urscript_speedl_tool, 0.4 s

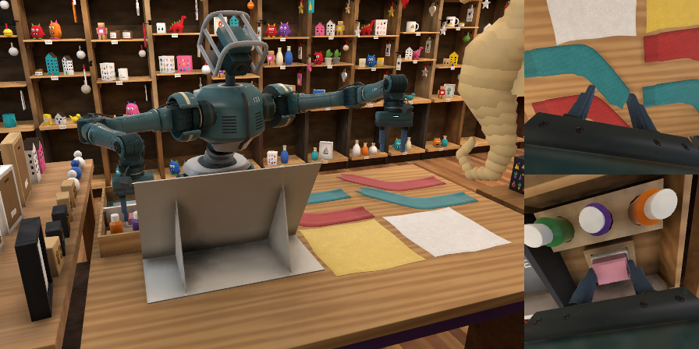R -363 505 1099, 0 100 0, -95 0 -32, 52. L 427 379 1334, -1 99 -17, -100 0 4, 56. Base. Camera 560, 0 33 94, 100 1 0

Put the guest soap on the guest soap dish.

speedl(in_tool([0.000, 0.000, 0.011, 0.00, 0.00, 0.00]), a=5) # right
rq_move(142) # right
speedl(in_tool([0.000, 0.000, 0.000, 0.00, 0.00, 0.00]), a=5) # left
rq_move(126) # left
set_base([0.000, 0.000, 0.000])
